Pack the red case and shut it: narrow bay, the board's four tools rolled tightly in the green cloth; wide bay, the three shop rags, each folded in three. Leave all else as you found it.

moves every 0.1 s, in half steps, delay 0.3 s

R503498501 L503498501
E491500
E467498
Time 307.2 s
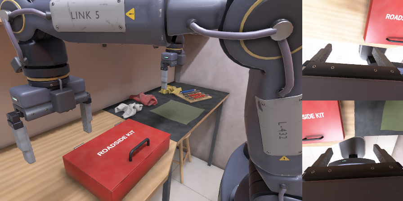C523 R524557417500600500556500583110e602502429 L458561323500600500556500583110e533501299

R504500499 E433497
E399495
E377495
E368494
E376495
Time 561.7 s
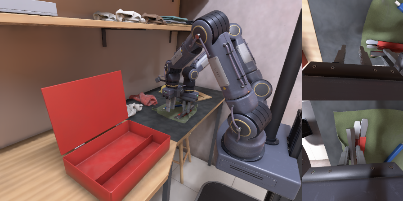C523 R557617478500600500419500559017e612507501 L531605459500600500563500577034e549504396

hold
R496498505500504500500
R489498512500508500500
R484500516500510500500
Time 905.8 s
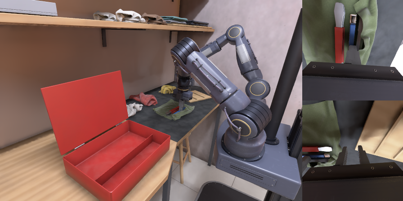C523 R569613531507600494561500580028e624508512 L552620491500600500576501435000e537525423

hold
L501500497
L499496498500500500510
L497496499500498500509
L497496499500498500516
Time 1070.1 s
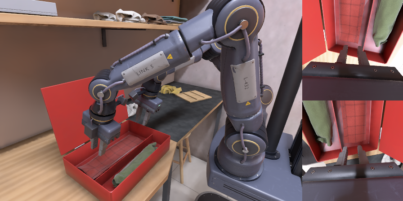C523 R494595406479597514420474555026e568520443 L462595360479597514580526446026e543499344

hold
R521496539501500502503
R539494575502500503505
R548492596
R548492593501500502500
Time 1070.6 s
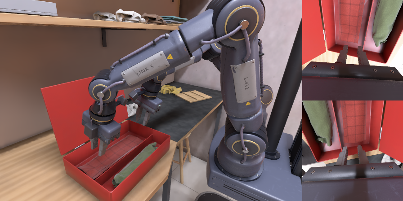C523 R494595406479597514420474554026e568520443 L462595359479597514580526446026e543499344

R548492593502500503500
R545494592502500503504e551474562
R538498592
R528502592503500501500
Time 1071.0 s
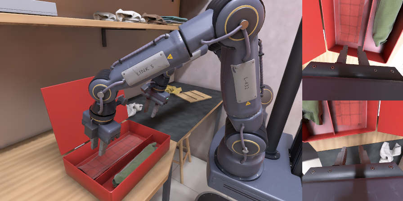C523 R503594426476596516421472554031e578512455 L462595360479597514580526446026e543499344

R515506586
R505510586501500502503
R493516587
R483520586501500502500
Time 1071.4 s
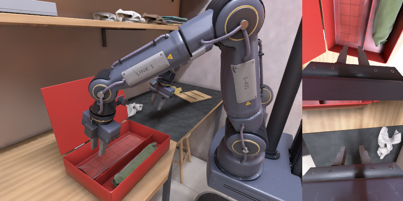C523 R510594445475595517421470554035e588507467 L462595360479597514580526446026e543500344

R477524581
R475524584501502502500
R475524584501502502500
R474524583502500503503
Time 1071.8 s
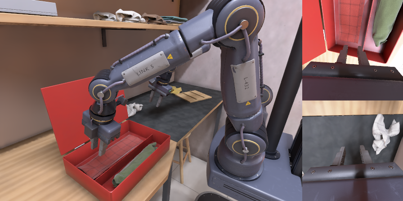C523 R507598462474595517421469553038e590509475 L462595359479597514580526446026e543500344

R473524581
R474524583501500502505
R474524583501500502500
R474524583
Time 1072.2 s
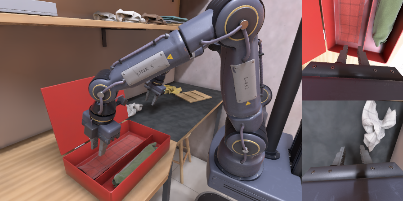C523 R501603480473595518422468553038e588514481 L462595359479597514580526446026e543500344

R475524584501500502500
R476522579
R486514551
R497504517501500502500
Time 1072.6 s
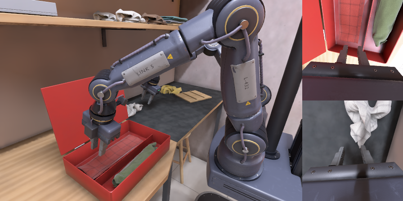C523 R496608495473594519422467553043e584521488 L462595359479597514580526446026e543500344

hold
R502496499501500502500
R500500500500500500497
R491514504496500493500
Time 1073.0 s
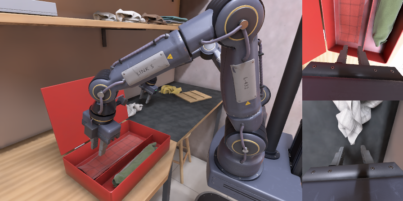C523 R493611506472594519422466553043e582527492 L462595360479597514580526446026e543499344

R483528507491500487500
R480536509490500485500
R483532507491500487500
R491524504494500492500
